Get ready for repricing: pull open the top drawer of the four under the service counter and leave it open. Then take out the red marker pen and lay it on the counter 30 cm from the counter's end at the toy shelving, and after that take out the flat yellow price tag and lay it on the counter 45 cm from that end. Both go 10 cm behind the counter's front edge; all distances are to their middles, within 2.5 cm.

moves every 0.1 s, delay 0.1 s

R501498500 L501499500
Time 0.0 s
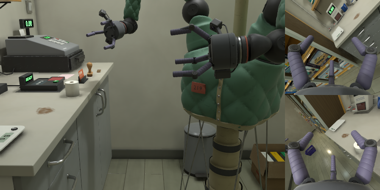C516 R451522544449513415414500552102e507430599 L515526419402511518521538590102e611443432

L497504503502499499500
L489512507505498498500
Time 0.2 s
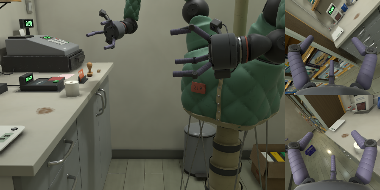C516 R451522544449513415415500552102e507430599 L515526419402511518521537590102e611443432

L479524514509496497500
R501499501 L469534519512495496500
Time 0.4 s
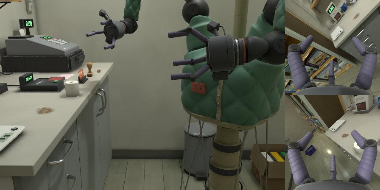C516 R451522544449513415415500552102e507430599 L512529420402512517520533592102e608445431

L463542522514494494500
L461545524516493494500
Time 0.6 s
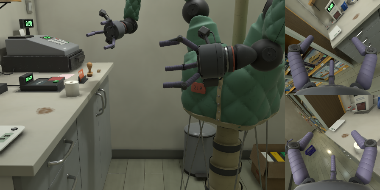C516 R451522544449513415415500552102e507430599 L506536424402514515518525595102e602450430

L460546525516493493500
L460547525517492493460
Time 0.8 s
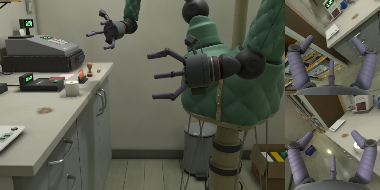C516 R451522544449513415415500552102e507430599 L499544428402516513515515598102e595455429

L459547525517492493460
L460548525517492493460
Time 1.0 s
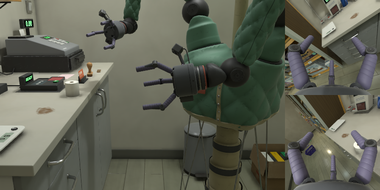C516 R451522544449513415415500552102e507430599 L492552432402519510511505599102e588461429

L460547525517493493500
L460547525516493494500
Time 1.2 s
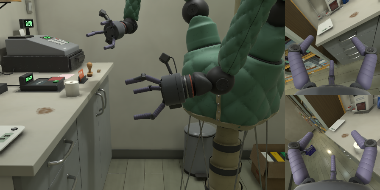C516 R451522544449513415415500552102e507430599 L485560436403522508507495600093e580467431

L459547525517493494466
L459548525517492493500
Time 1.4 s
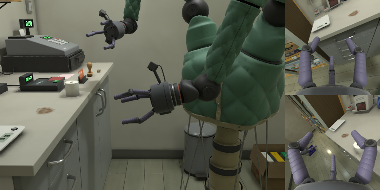C516 R451522544448513415415500552102e507430599 L478568441403525507504486599062e572473433

L459547525517492493500
L460547525516492493500
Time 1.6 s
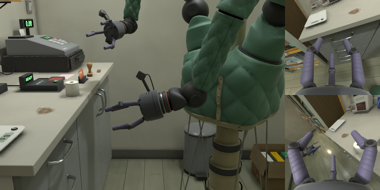C516 R451522544448513415415500552102e507430599 L471577445404529505498476597060e565479436

L460546524516492493500
L459546524517493493500
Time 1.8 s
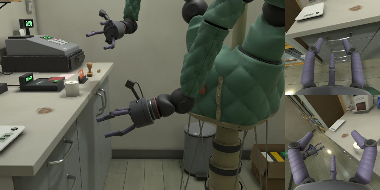C516 R451522544448513415415500552102e507430599 L464585449405532504493468594059e558486440

L457544521515493494500
L454543518512495496500
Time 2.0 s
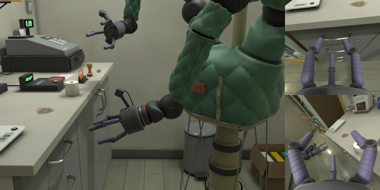C516 R451522544448513415415500552102e507430599 L457593453407535504488459590059e552492444

L453537512507496497500
L454531507
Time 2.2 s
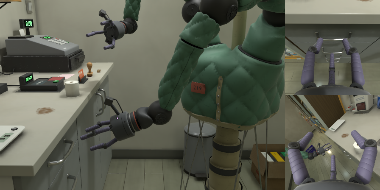C516 R451522544448513415415500552102e507430599 L449600456407537504485455588059e547500449

L459522502
L466516500
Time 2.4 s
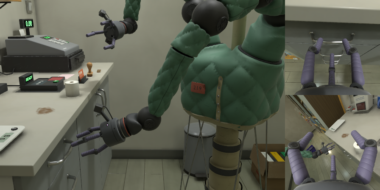C516 R451522544449513415415500552102e507430599 L442605457407538503484454587059e544507453

L472511499
L477508499
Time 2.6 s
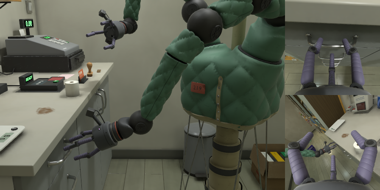C516 R451522544449513415415500552102e507430599 L437607457407538503484454587059e542511456

L484504500
hold
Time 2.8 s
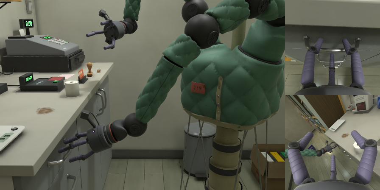C516 R451522544449513415415500552102e507430599 L433609457407538503484454587059e541514457

hold
L501498499
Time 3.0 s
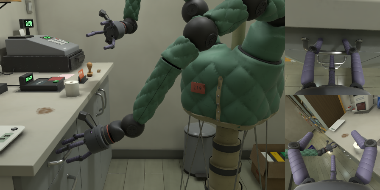C516 R451522544449513415414500552102e507430599 L432609457407538503484454587059e541515458

L501498500500500500460
L501499500500500500460
L501498500500500500460
hold
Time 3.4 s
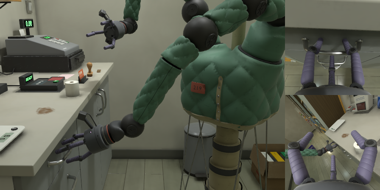C516 R451522544449513415414500552102e507430599 L432609457407538503484454587059e540515458

hold
L502498500501500501460
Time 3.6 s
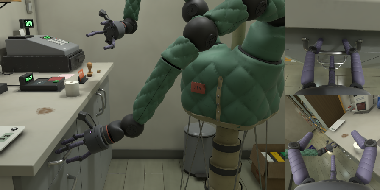C516 R451522544449513415414500552102e507430599 L432609457407538503484454587041e540515458

L502498500501500501460
hold
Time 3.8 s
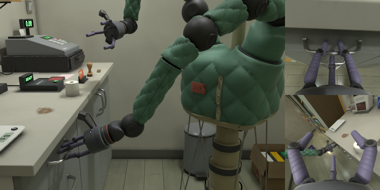C516 R451522544449513415414500552102e507430599 L432609457407538503484454587020e541515458

hold
hold
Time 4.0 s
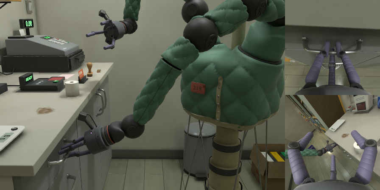C516 R451522544449513415414500552102e507430599 L432609457407537503484453587019e541515458

L501497500500500500500
hold
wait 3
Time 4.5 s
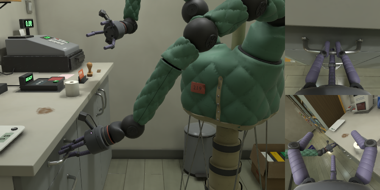C516 R451522544449513415414500552102e507430599 L432609457407537503484454587018e541516458

hold
L501495500
L501494500
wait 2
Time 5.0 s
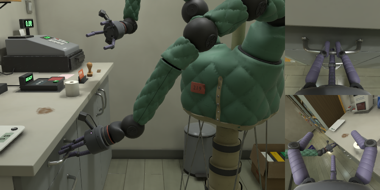C516 R451522544449513415414500552102e507430599 L432609457407537503484454587018e541515458

hold
R504502490504498501500 L512494499
R506506479508496501500 L524495499
